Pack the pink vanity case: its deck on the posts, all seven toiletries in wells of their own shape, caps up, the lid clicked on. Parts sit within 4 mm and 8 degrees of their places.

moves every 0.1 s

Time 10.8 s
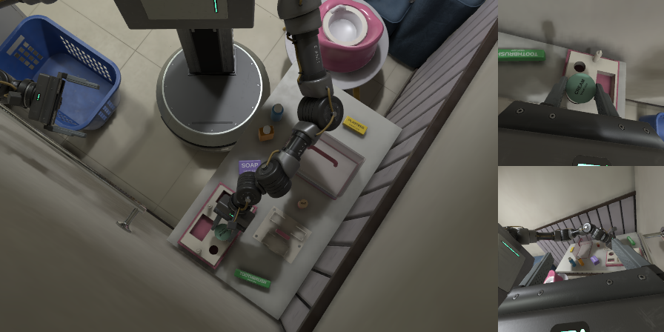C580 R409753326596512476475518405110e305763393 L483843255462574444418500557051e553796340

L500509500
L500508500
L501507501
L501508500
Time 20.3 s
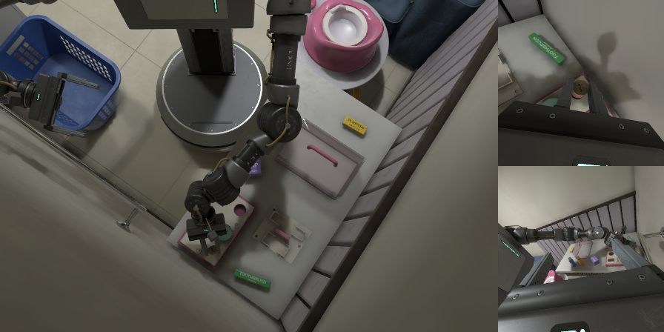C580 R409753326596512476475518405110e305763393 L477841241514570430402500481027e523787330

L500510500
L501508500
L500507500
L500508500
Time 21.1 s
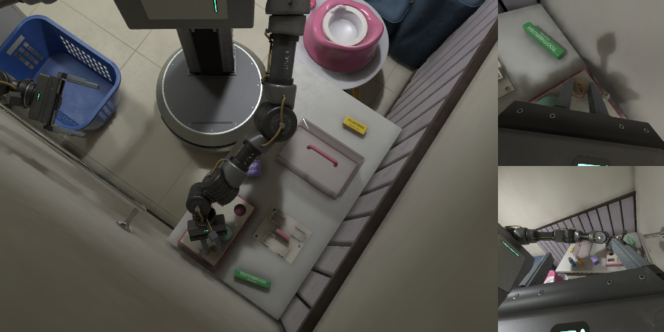C580 R409753326596512476475518405110e305763393 L477849241514570430402500481027e521788331

L500503500
hold
hold
hold
L500501499
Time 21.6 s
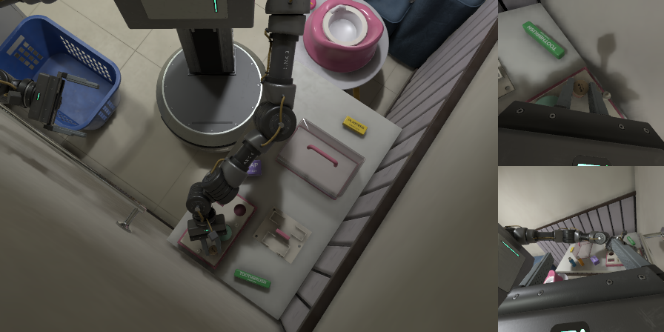C580 R409753326596512476475518405110e305763393 L476849241514570430402501481027e520788331

hold
hold
hold
L500501500500500500522
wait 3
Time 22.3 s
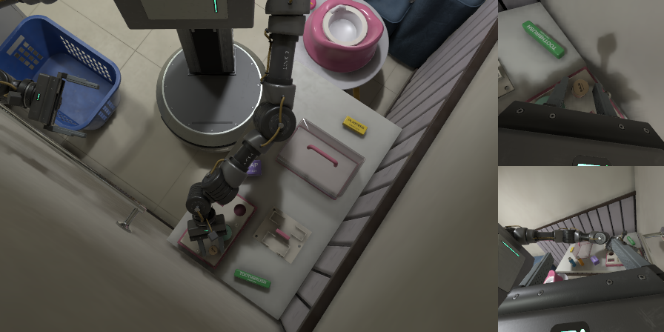C580 R409753326596512476475518405110e305763393 L476850241514570430402501481049e520788331

hold
hold
L500495501
L499484506
L500474512500502500500
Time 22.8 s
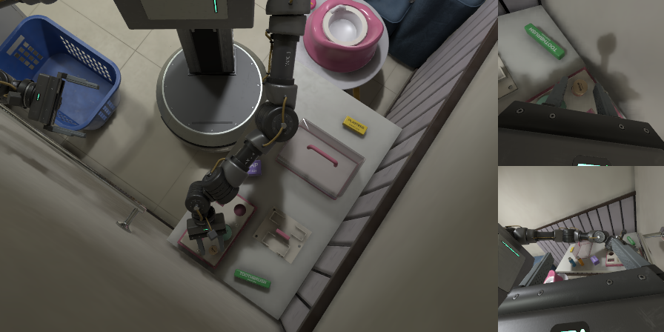C580 R409753326596512476475518405110e305763393 L476846243514570430402501481049e522788331

L502470520501504501500
L507474525502508500500
L510484526504513500500
L511493524505518500500
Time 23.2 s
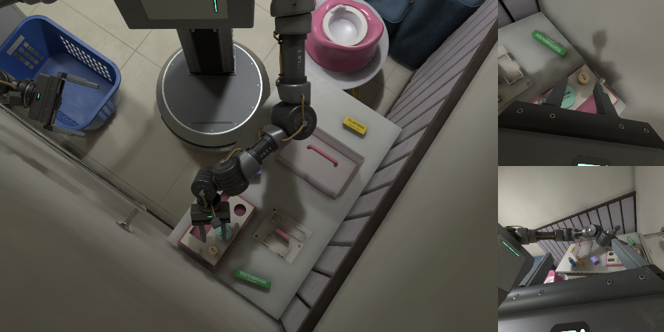C580 R409753326596512476475518405110e305763393 L478837251506572431400500492049e534791333

L511498523506520500500
L510500524506520500500
L511501525506520499500
L511502525506520499500
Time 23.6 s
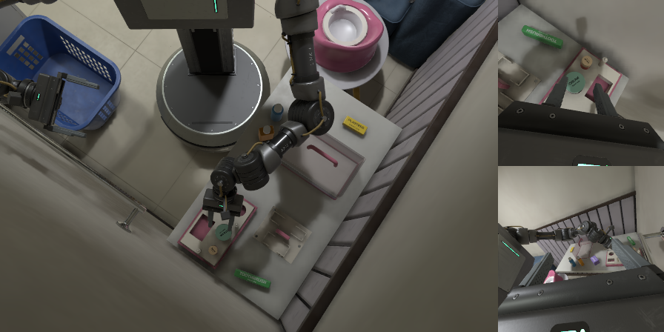C580 R409753326596512476475518405110e305763393 L482836260488577437402501519049e546793336

L511501524506520499500
L511502524506520498500
L512502524506520498500
L512502525506520497500
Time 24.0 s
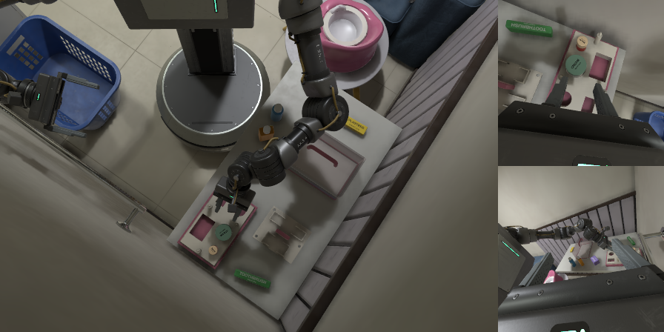C580 R409753326596512476475518405110e305763393 L486837270474582448410500545049e556792339

L512502525506520497500
L511502525505520497500e520489502
L512502524505520497500e523482500
L513502525504520496500e523478499
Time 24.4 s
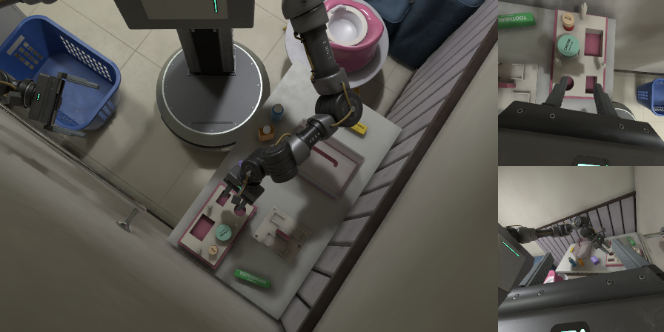C580 R409753326596512476475518405110e305763393 L491837281465586464428500570049e564788340

L513502525504520496500e521477499
L513503525504519496500e518479499
L513503524504519496500e516479499
L514503525504520495500e514480499
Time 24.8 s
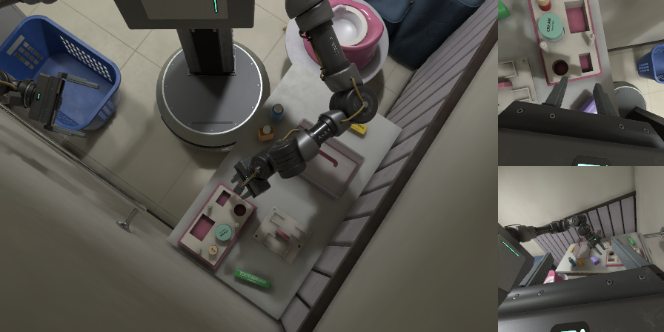C580 R409753326596512476475518405110e305763393 L497839291462590478450500586049e572779340

L514503524503520495500e513479499
L514504525502520495500e511480499
L513504524502519495500
L513506524502519495500
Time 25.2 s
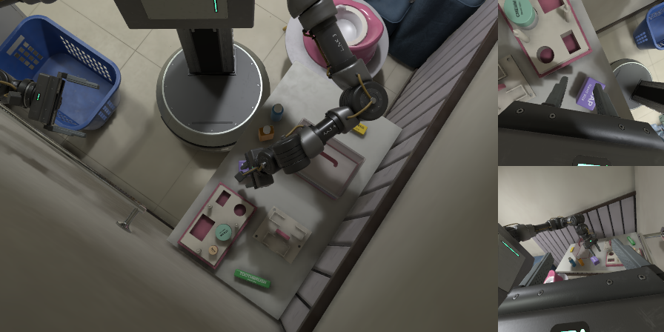C580 R409753326596512476475518405110e305763393 L502840301465593491475500597049e577772340

L514508525502519494500e506490500
L512512523501517495500e504490499
L507517517501511497500e501498500
L502518510500506498500
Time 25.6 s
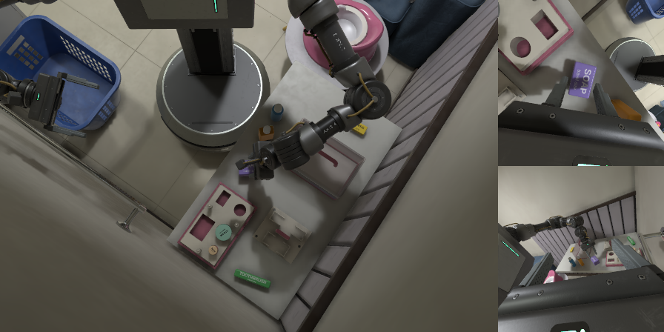C580 R409753326596512476475518405110e305763393 L506846309469595499495500600049e579769340

L500511504500502499500
L500503501
hold
hold
L499501500500500500521
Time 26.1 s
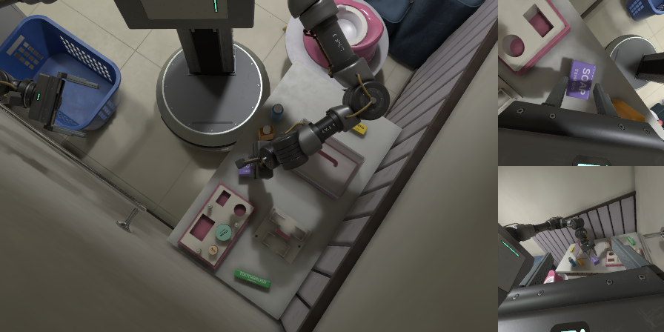C580 R409753326596512476475518405110e305763393 L506847310470595499496500600049e578771340

L499503500
L499504500
L498504500500499501500
L497508500
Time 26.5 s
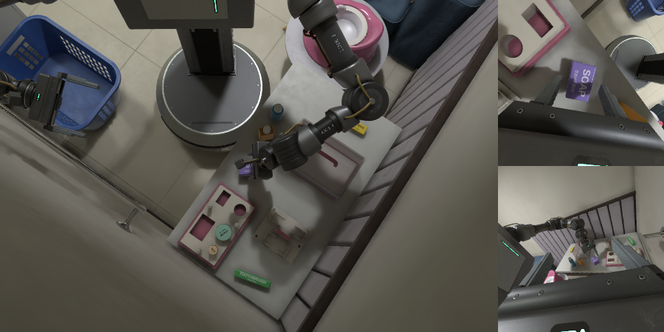C580 R409753326596512476475518405110e305763393 L505849310469595499496500600070e578771340

L497513500
L497514500
L497511500
L498506500
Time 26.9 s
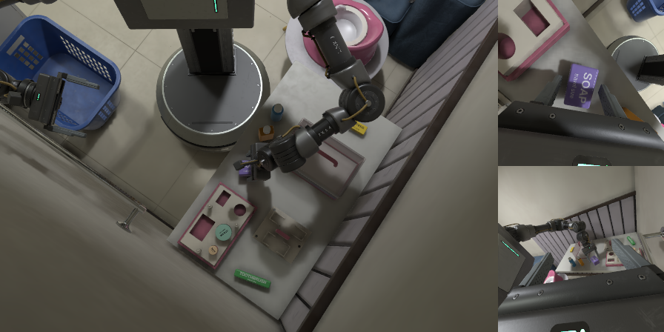C580 R409753326596512476474518405110e305763393 L504854310469595499495500600070e576774340

hold
hold
hold
L500500500500500500460
L500500500500500500460
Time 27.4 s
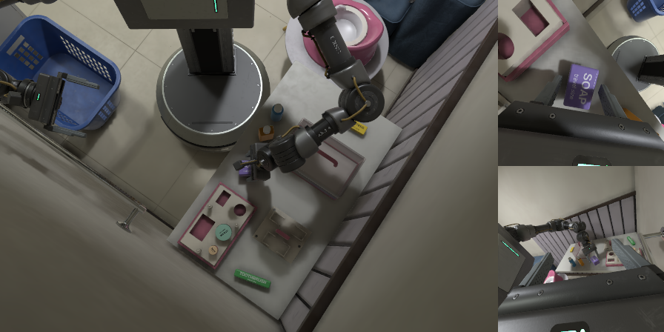C580 R409753326596512476475518405110e305763393 L504854310469595499495500600070e576775340

L500499500500500500460
L501499500500500500460
L501500500500500500460
L500500500500500500490
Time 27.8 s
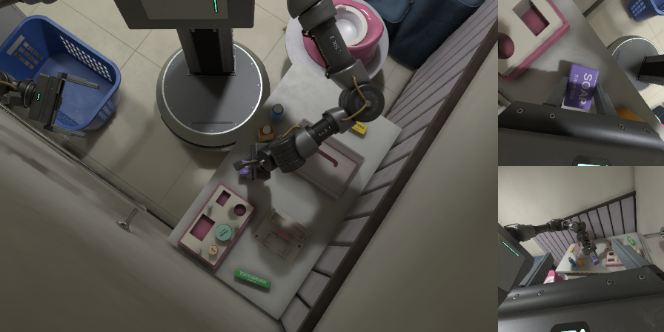C580 R409753326596512476475518405110e305763393 L504854310469595499495500600047e576775340

L499493500500500500490
L498482499500500500490
L494472493500496500500
L488467484500491500500
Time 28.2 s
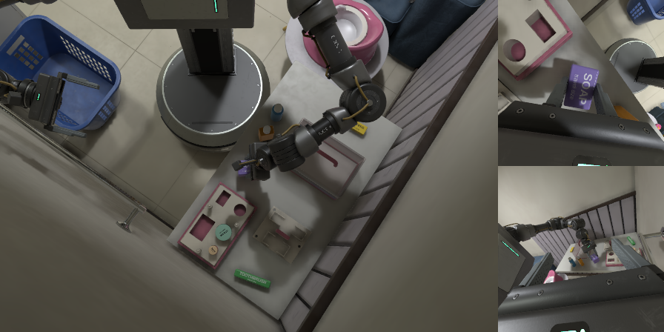C580 R409753326596512476475518405110e305763393 L502847308469595498491500600047e576772339

L480467475500485500500
L475471469500482500500e475477479
L473475465500481499500e470475478
L472478464499481499500e467479480
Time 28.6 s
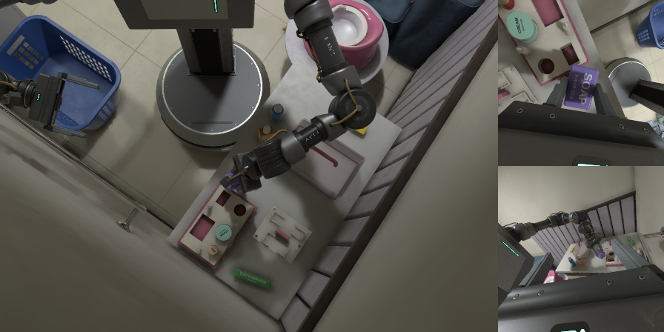C580 R409753326596512476474518405110e305763393 L494837297470595491471499596047e567763331

L471479463499480500500
L472481464499481500500
L472483462500481500500
L471485462500480500500
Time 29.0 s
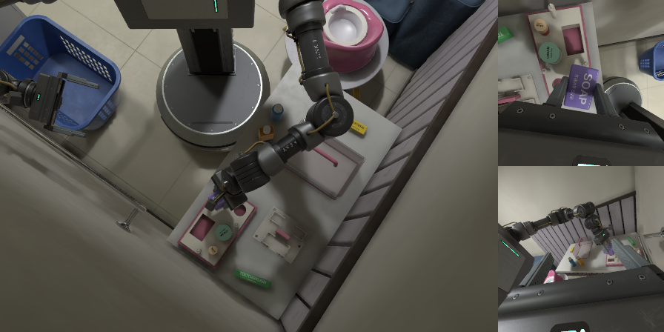C580 R409753326596512476474518405110e305763393 L481828280475595483443499582047e552758324

L470488462499480500500
L470491462499481500500
L472500464499482500500
L476511468499483500500
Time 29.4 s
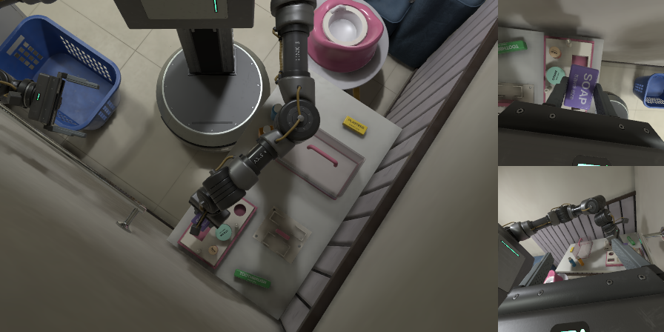C580 R409753326596512476474518405110e305763393 L471826266479595478426499567047e531754321

L483521478499487499500
L492525488500492499500
L498520495
L501511499
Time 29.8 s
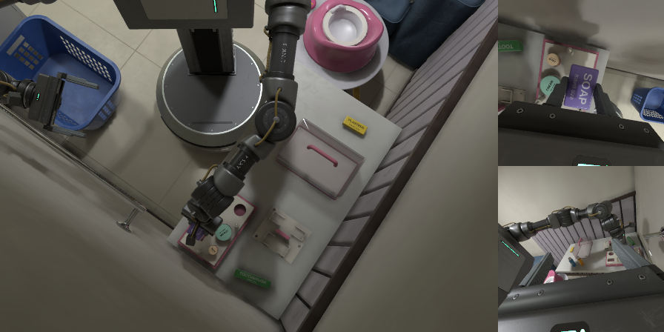C580 R409753326596512476475518405110e305763393 L466835260483595475418500557047e518757321

hold
hold
hold
L499508500499499501500
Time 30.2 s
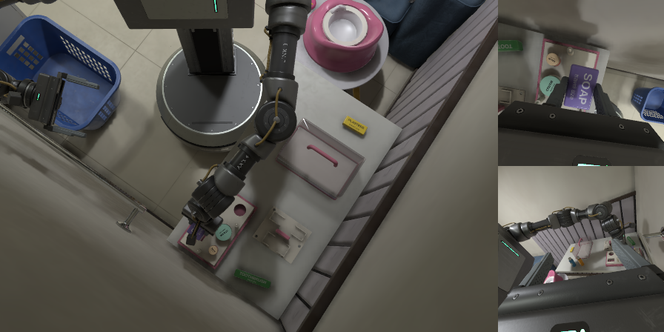C580 R409753326596512476475518405110e305763393 L466835260483595475418500557047e519758321

L499517499
L500523499499499501500
L500521499
L500517500
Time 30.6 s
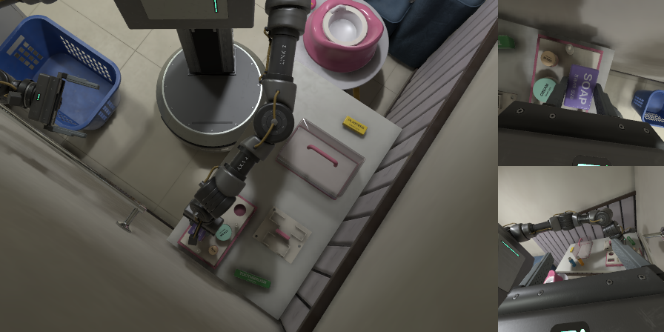C580 R409753326596512476474518405110e305763393 L466844260482595474417500556047e518763322

L500513500
L500510501
L500507501
L500506500
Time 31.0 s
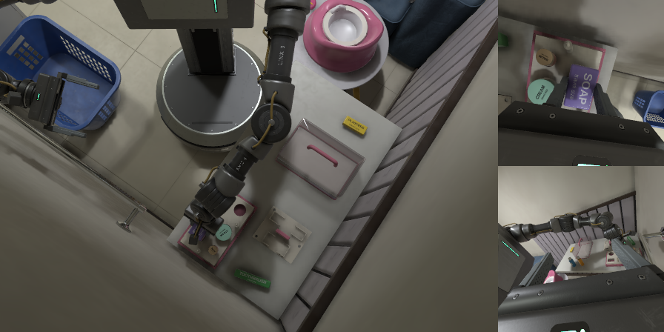C580 R409753326596512476475518405110e305763393 L466848260482595473417500556047e517765323

L500507500
L500509500
L500509500
L501508500
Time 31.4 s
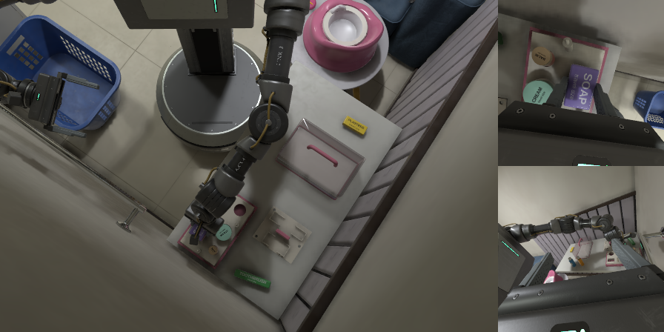C580 R409753326596512476475518405110e305763393 L466851260482595474417500556047e515767324

L500505500
hold
hold
hold
L500501500500500501510
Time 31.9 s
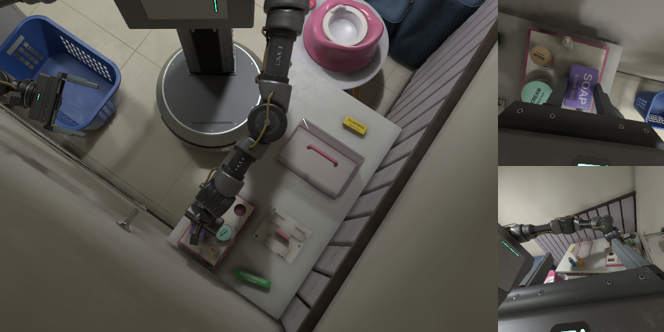C580 R409753326596512476475518405110e305763393 L466852260482595473417500556047e514768324

L500501500500500501505
hold
hold
hold
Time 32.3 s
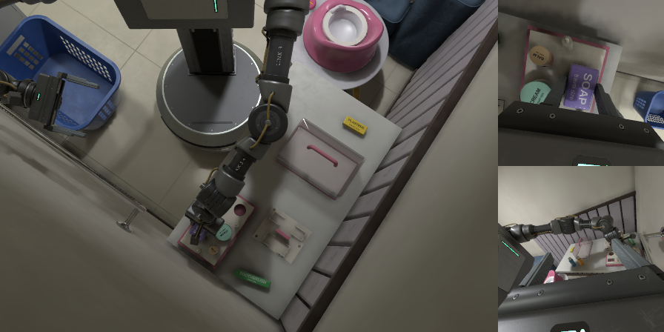C580 R409753326596512476475518405110e305763393 L466853260482595474417499556052e515768324

hold
L501493501
L502481503
L504469503499497500500
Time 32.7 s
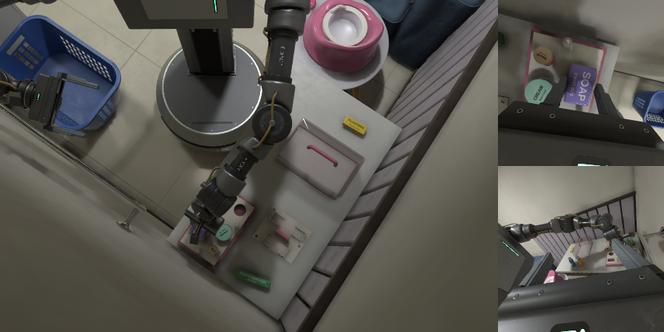C580 R409753326596512476475518405110e305763393 L466849260482595473417500556052e517767323

L508464503498493501500
L512468503497488502500
L517476501496484503500
L520485500495482503500
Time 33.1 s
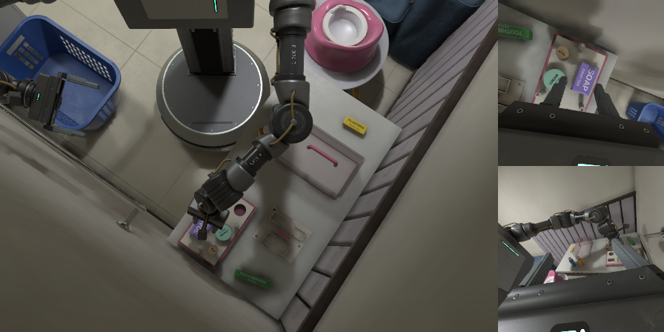C580 R409753326596512476475518405110e305763393 L471837261484593467410500543052e528762322

L523491499495481502500
L524496499495481502500
L525498499494481501500
L526500499494481501500
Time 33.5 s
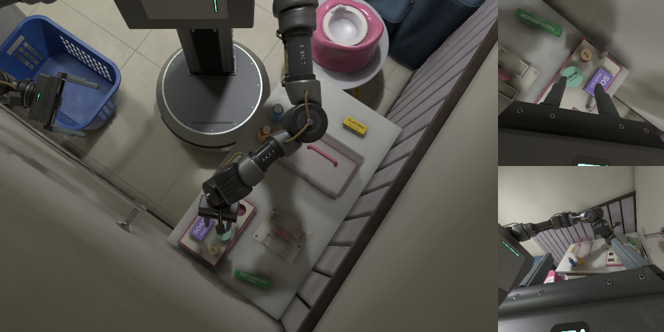C580 R409753326596512476475518405110e305763393 L481834261493589455401500514052e538764323

L526501499494482501500
L526503499494482500500
L526504499494481499500
L526504498494481499500
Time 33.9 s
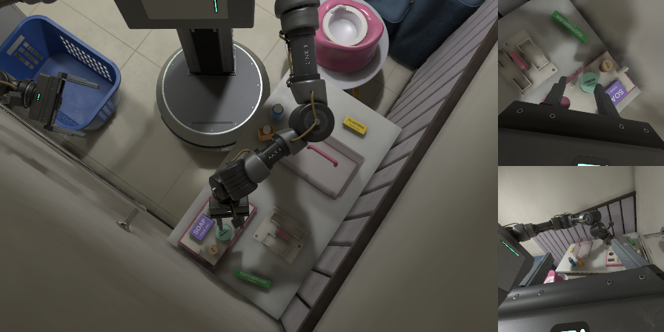C580 R409753326596512476475518405110e305763393 L492835260506585448401500488052e542767324

L526504498493481499500
L527504499494481498500
L526505500494481498500
L526505499494482498500
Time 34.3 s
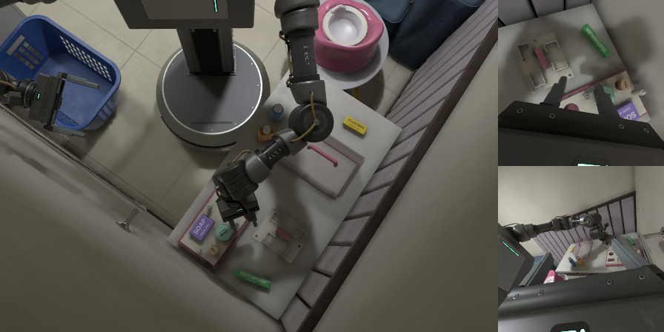C580 R409753326596512476475518405110e305763393 L501837260520581444406500466052e542770325

L526506499494482497500
L526506500495481497500
L526506500495481496500
L526507500495481496500e483498497
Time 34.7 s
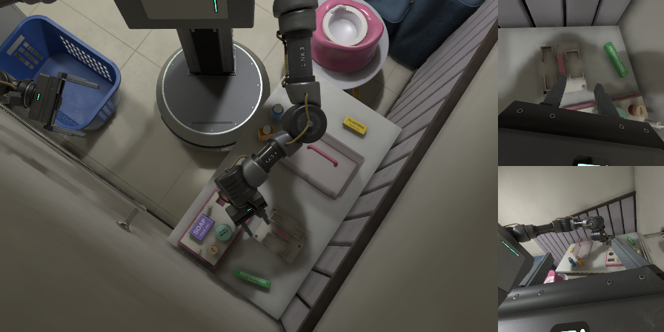C580 R409753326596512476474518405110e305763393 L513840260540575446420500440052e538773325

L525508500495481496500e477491495
L525508498495481496500e473490495
L525509498496481495500e472498498
L524511497497484496500e477505501
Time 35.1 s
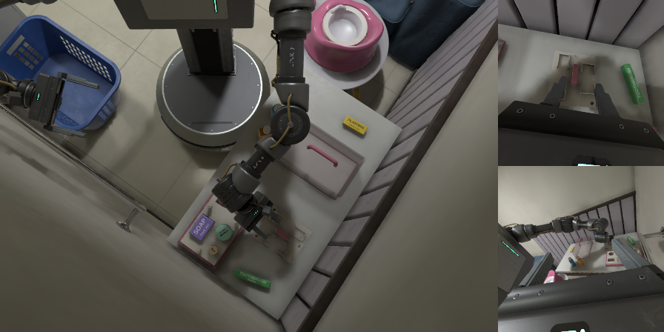C580 R409753326596512476474518405110e305763393 L523843259557568455438500422052e529770324

L521515496498489497500
L515513495
L508507498
L502502500500500500500
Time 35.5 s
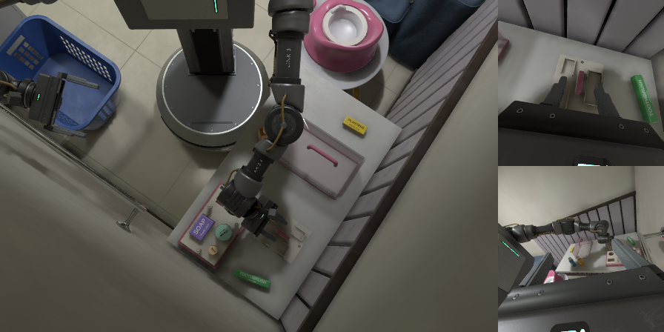C580 R409753326596512476475518405110e305763393 L528848258561567458443500418052e526773324

hold
L499500500
L501500499500500500482
L503504498
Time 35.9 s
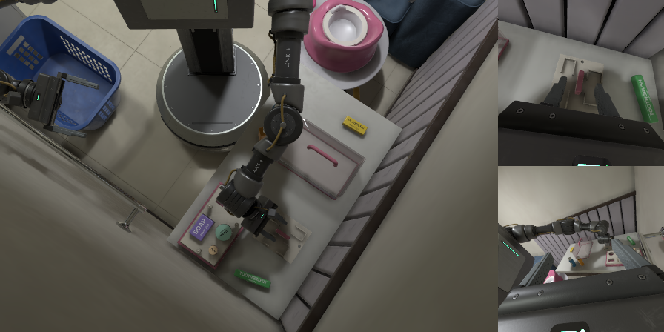C580 R409753326596512476475518405110e305763393 L528848258561567458444500417052e525773325

L506508497
L508513495
L510515493
L509514493
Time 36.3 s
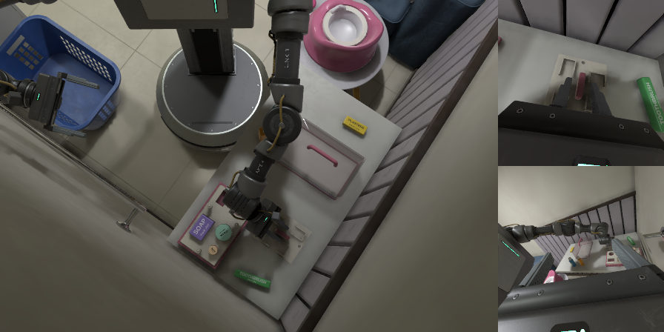C580 R409753326596512476475518405110e305763393 L532853256562567458444500417034e525775325

L507510495
hold
hold
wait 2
L500500500500500500466
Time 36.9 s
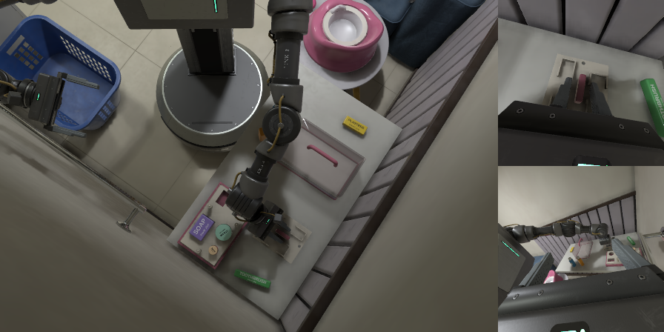C580 R409753326596512476475518405110e305763393 L533855255561567458443500418034e525777326

hold
hold
hold
hold
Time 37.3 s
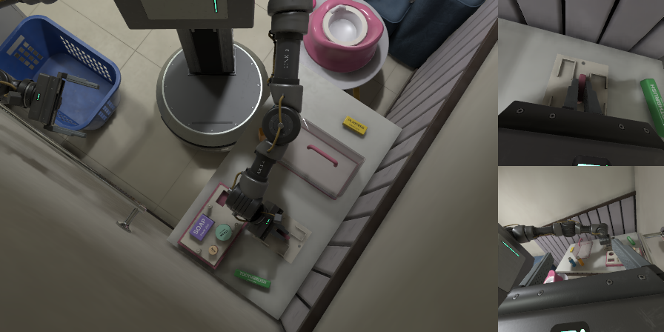C580 R409753326596512476475518405110e305763393 L533855255561567458443500417012e525777326

hold
L500498500
L500488500500501500500
L499476499500503500500
L496469498500509500500
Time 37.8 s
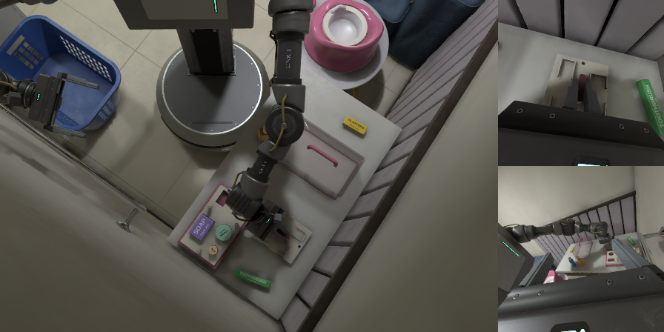C580 R409753326596512476475518405110e305763393 L533851255561567457442500419012e528774325

L492469498500515500500
L488473499500518500500
L485477498500519500500
L481481498501520500500
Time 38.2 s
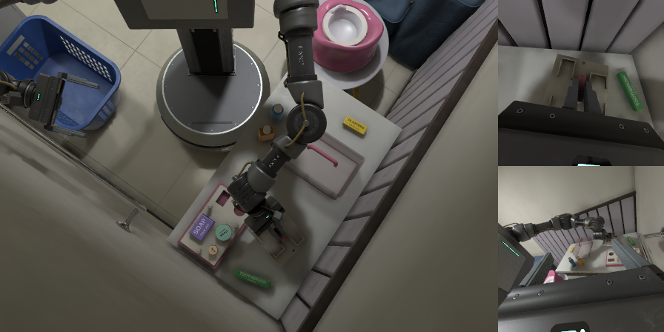C580 R409753326596512476475518405110e305763393 L528839254549567444425500434012e541766324

L478484499501520500500
L475487499500519500500
L474489499500519500500
L473492499500520500500
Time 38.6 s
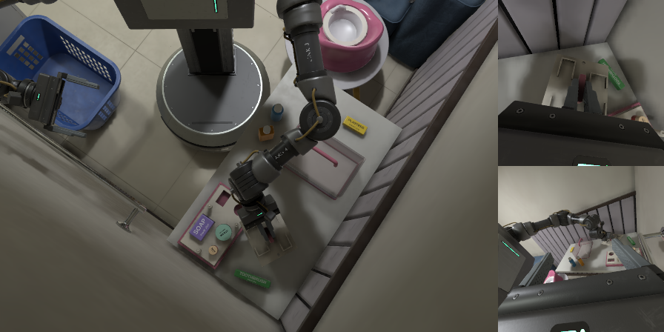C580 R409753326596512476475518405110e305763393 L520834253535567434411500454012e548761324

L472492500500520500500
L471494501500520501500
L471495501500520501500
L471496500500520500500e509488500
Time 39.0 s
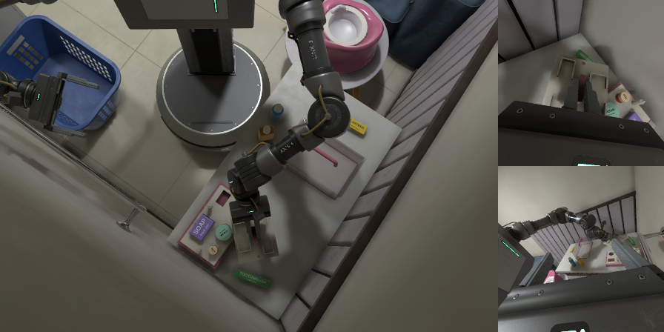C580 R409753326596512476475518405110e305763393 L508832253515567427402500480012e553756324

L471497501500520500500e504487500
L470497501500520500500
L471498501500520501500
L471498501500520501500
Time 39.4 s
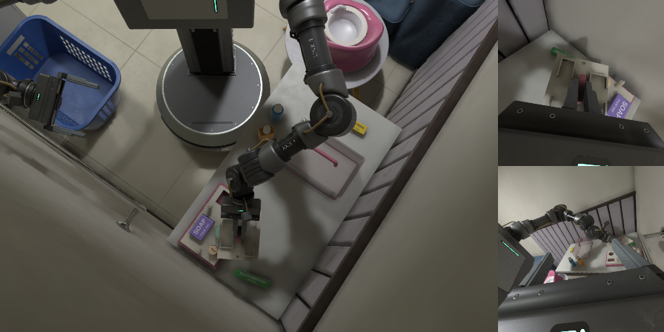C580 R409753326596512476475518405110e305763393 L495831253492567426401500511012e554752324

L471499502500520500500
L471500503500520500500
L471501503500520500500
L471503502500520501500
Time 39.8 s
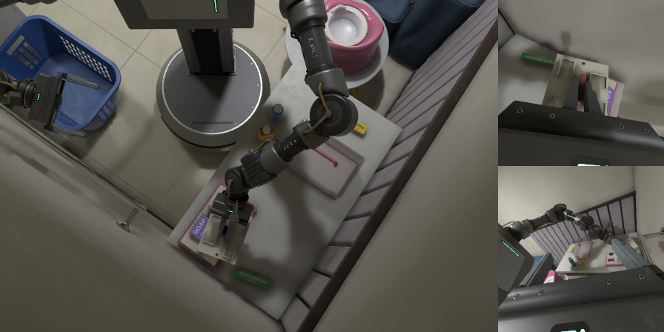C580 R409753326596512476475518405110e305763393 L483831254472567432407500538012e553751324

L472506502500519500500
L477512502500514500500
L484515502500508500500
L492512502
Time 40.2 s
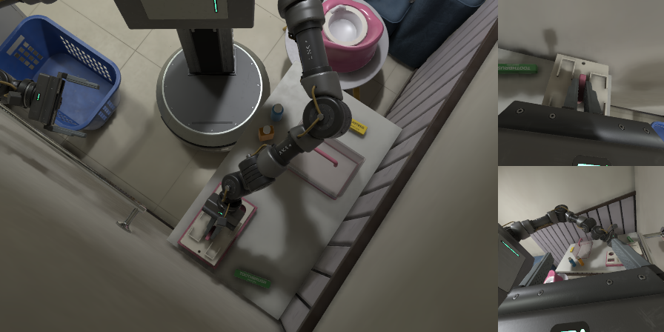C580 R409753326596512476474518405110e305763393 L474835254459568439417500556012e550754323

L498504501
hold
hold
hold
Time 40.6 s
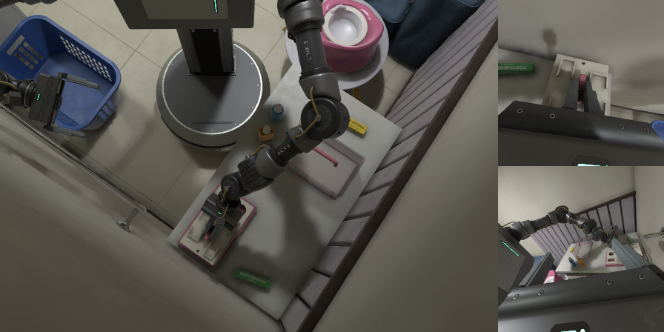C580 R409753326596512476475518405110e305763393 L473836255459567439417500556012e549755323

L500500500500500501500
L501501500
hold
L501501500
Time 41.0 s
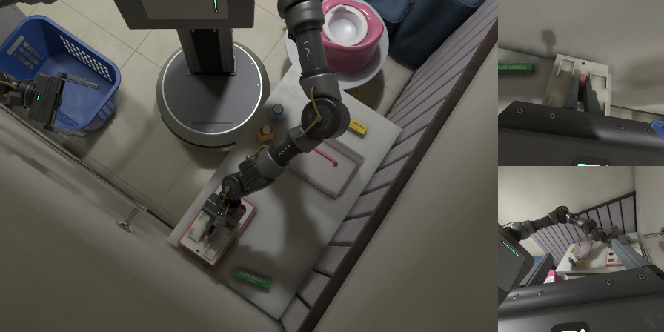C580 R409753326596512476475518405110e305763393 L473836255458567439417499556012e550756324

L500503500
L500506501
L500506501
L500505500
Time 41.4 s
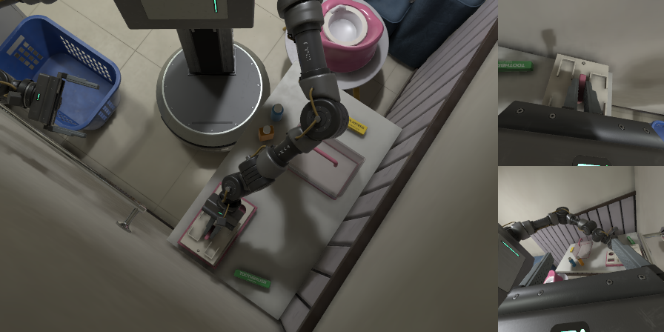C580 R409753326596512476475518405110e305763393 L473838255458567439417500556012e549757324

L500504500
L500504500
hold
L500501500
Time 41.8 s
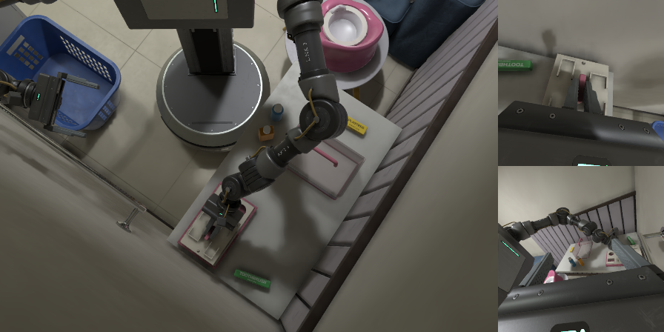C580 R409753326596512476475518405110e305763393 L473840255458567439417500556012e549758324

hold
hold
L500501501500500500515
hold
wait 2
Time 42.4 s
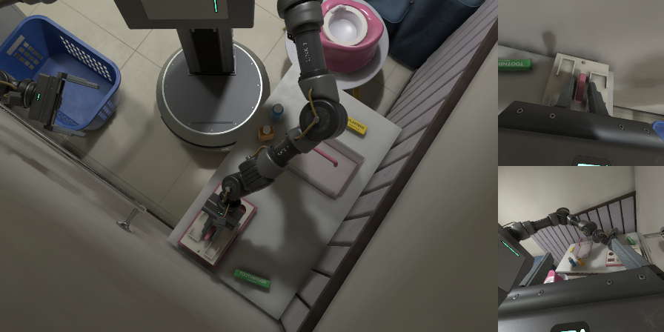C580 R409753326596512476475518405110e305763393 L473840255458567439417500556027e549759324

L501494501e501492499
L503484504
L506473507
L509466511501501499500
